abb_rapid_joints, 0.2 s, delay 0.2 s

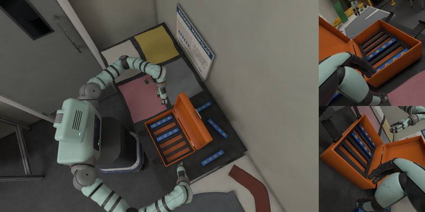R joints 67 58 -34 78 135 -100 -42, 577 -233 162, 26 3 -97, -14 99 0, 44, tips 13 11 105, 18 68 105, 3 68 106. L joints 55 61 -25 101 131 -102 16, 477 209 152, -21 -4 -98, -43 90 6, 43, tips 12 -12 104, 18 -67 105, 3 -67 105. Torso joints 227. Base. Camera 524 -245 1319, -5 33 -94, 100 -6 -7
T_ROB_R: MoveAbsJ [67.0,57.9,-33.8,78.5,134.7,-99.8,-41.7], vmax, fine, tool0;
T_ROB_R: g_MoveTo 43.5;
T_ROB_R: Set_thumb [13.0,11.5,104.5];
T_ROB_R: Set_index [17.6,67.6,105.5];
T_ROB_R: Set_middle [3.2,67.6,105.5];
T_ROB_L: MoveAbsJ [54.9,61.5,-25.2,101.4,131.2,-101.6,15.9], vmax, fine, tool0;
T_ROB_L: g_MoveTo 43.0;
T_ROB_L: Set_thumb [12.3,-11.6,104.4];
T_ROB_L: Set_index [17.8,-67.1,105.5];
T_ROB_L: Set_middle [3.5,-67.4,105.1];
Set_torso [227.0];
Set_base [0.0,0.0,0.0];

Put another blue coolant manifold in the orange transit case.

T_ROB_R: g_MoveTo 43.4;
T_ROB_R: Set_thumb [13.2,11.2,104.5];
T_ROB_R: Set_index [17.6,67.8,105.5];
T_ROB_R: Set_middle [3.2,67.8,105.5];
T_ROB_L: MoveAbsJ [53.4,62.5,-22.7,91.9,136.9,-103.7,8.1], vmax, fine, tool0;
T_ROB_L: g_MoveTo 43.2;
T_ROB_L: Set_thumb [12.5,-11.6,104.4];
T_ROB_L: Set_index [17.8,-66.8,105.5];
T_ROB_L: Set_middle [3.5,-66.9,105.1];
